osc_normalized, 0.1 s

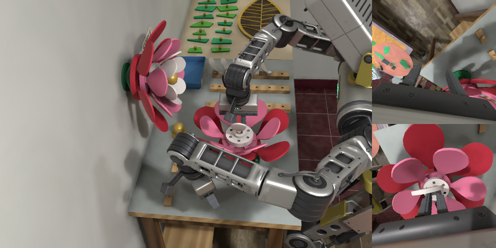R 388 131 209, 1 -11 -99, 99 13 -1, 12. L 415 406 213, -19 -14 -97, 61 -79 -1, 60. Base. Camera 209 1012 1086, 27 -67 -69, -95 -28 -10

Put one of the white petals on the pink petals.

[-0.001, -0.001, -0.039, 0.000, 0.000, 0.000, 0.83, 0.000, 0.000, 0.000, 0.000, 0.000, 0.000, -0.09, 0.000, 0.000, 0.000]
